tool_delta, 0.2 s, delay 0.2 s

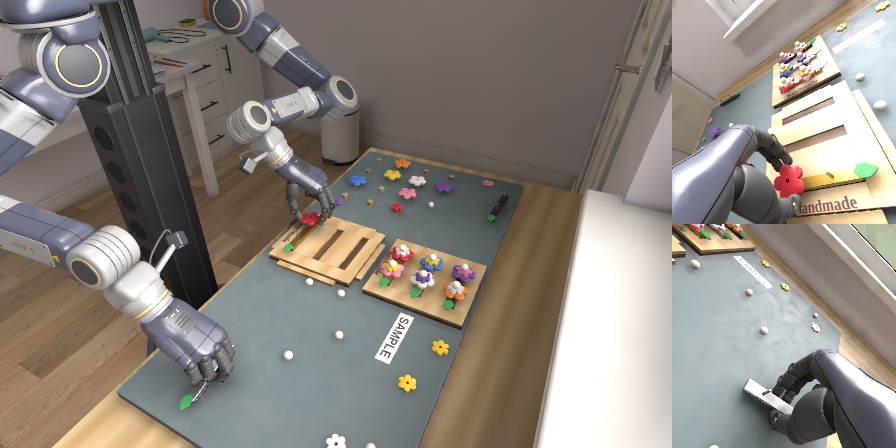R -213 582 412, 0 100 0, 92 0 -39, 14, tips 15 31 125, 24 61 126, 6 60 126, -10 40 66, -21 39 60. L -73 551 771, 1 100 1, -98 1 19, 34, tips 15 -23 124, 24 -72 125, 7 -72 125, -10 -42 56, -22 -42 51. Base. Camera 614, -2 60 80, 100 3 0

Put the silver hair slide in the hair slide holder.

R500499501500500500486t500509497i499496498m500495498r500500497l501500497 L500499502500500500485t501491499i499504499m500504499r500500500l500500500 B500500500
